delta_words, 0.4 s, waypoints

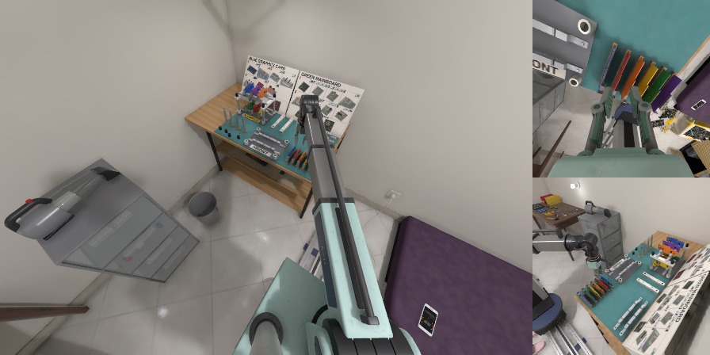R 186 683 712, -1 100 0, 99 1 -13, 28. Base. Camera 826, 0 82 57, 100 0 0

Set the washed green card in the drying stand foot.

R right 74 down 27 near 62 cw 24
